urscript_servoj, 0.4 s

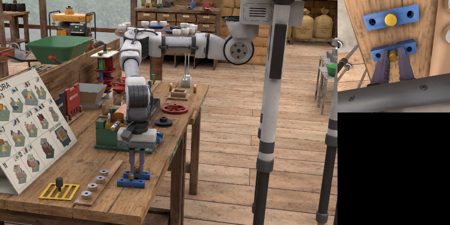R joints -4 92 -105 107 -93 74 14, 505 399 834, 0 1 -100, 99 12 0, 15. Torso joints 668. Base. Camera 191 1586 1399, 17 -94 -30, -98 -19 2
servoj([-0.0772, 1.6116, -1.8393, 1.8632, -1.6145, 1.2958, 0.2460])
rq_move(219)
set_torso([0.668])
set_base([0.000, 0.000, 0.0000])

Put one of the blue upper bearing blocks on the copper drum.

servoj([-0.0672, 1.6409, -1.8067, 1.8794, -1.5800, 1.3188, 0.2449])
rq_move(255)
